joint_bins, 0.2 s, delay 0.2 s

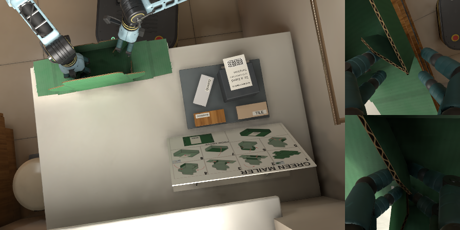R joints 25 24 -48 87 32 -85 -62, 450 -140 819, 7 1 -100, -22 97 -1, 0, tips 18 -2 130, 19 13 128, -19 8 129, -19 -6 128. L joints 18 29 -63 111 23 -78 49, 348 34 842, 20 -19 -96, -94 24 -24, 47, tips 19 31 131, 19 -32 131, -19 -31 131, -19 31 131. Torso joints 811. Base. Camera 752 208 2134, -12 0 -99, -3 100 0

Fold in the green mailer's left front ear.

128 128 128 128 128 128 128 0 128 128 128 128 128 128 128 128 128 128 128 128 128 127 126 129 128 127 124 108 128 128 128 128 127 129 128 128 128 128 128 128 128 128 128 128
